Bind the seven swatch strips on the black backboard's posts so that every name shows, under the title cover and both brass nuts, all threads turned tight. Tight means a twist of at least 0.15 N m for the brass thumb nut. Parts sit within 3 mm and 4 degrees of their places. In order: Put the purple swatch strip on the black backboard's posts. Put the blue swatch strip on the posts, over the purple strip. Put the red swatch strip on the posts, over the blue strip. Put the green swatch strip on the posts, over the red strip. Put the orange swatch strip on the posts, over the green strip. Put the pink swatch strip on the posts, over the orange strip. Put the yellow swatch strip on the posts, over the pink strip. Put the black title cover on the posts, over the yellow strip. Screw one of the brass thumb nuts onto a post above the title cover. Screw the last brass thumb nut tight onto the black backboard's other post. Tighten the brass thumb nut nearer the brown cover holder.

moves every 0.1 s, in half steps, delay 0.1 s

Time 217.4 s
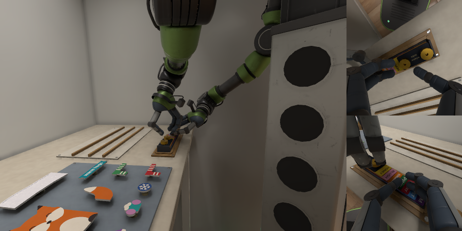C510 R504544425415542468459483589006t500487646i512511647m488511647e595462418 L498540402505600505431507428034t500526629i512475631m488475630e510460329

hold
L499504499
Rm500498500 L500510497t500498501i500503500m500502500
L500516497t500497499i500503499m500502499
L501520499t500498500i500503500m500503500
Rm500499500 L500520500t500495500i500505500m500505500
L500518500
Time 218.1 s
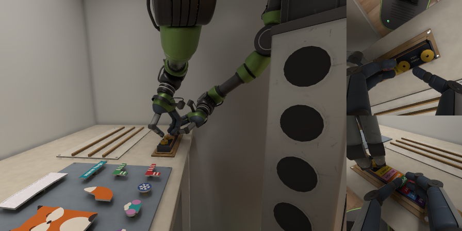C510 R504544425415542468459483589007t500487646i512511647m488511647e595462418 L498542402505600505431507428030t500524629i512477630m488477630e510460330

Lt500496500i500505500m500505500
Lt500495500i500505500m500505500
Li500505500
Lt500501500i500505500m500505500
Li500500499m500502500
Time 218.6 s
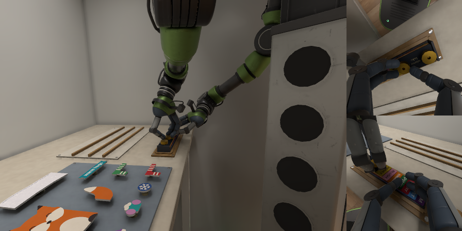C510 R504544425415542468459483589007t500487646i512511647m488511647e595462418 L498545402505600505431507428018t500519630i512484631m488485631e510460330

L500502500500504500500t500494497i500504497m500503498
L499502499500520500500t500488494i500507496m500506497
L499502499500538500500m500506497
L500502500500552500500i500508496
L501502499500560500500i500510495m500508496
L501504499500562500500i500510495m500507496
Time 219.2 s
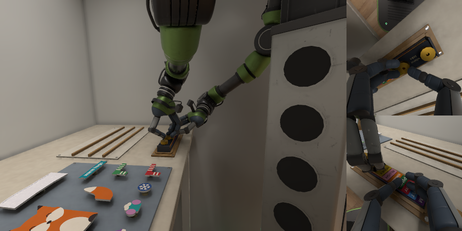C510 R504544425415542468458484589007t500487646i512511647m488511647e595462418 L498545402506600504421507440013t500514626i512483631m488485631e510460329

L501504499500564500500t500493497
L501504499500564500500t500492497
L501504499500564500500i500511494m500508495
L501504499500564500500
L501504499500564500500t500491496i500512494m500509495
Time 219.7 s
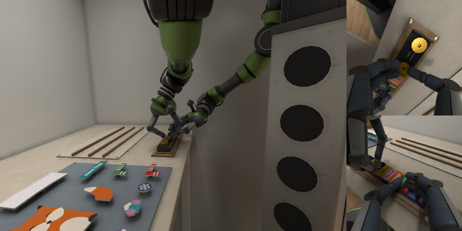C510 R504544425415542468459483589007t500487646i512511647m488511647e595462418 L498545403507600501403507478013t500514626i512483631m488485631e509459325

L500504497500554500500
L500504497500542500500
L500504497500530500500
L500504497500522500500
L500504497500516500500
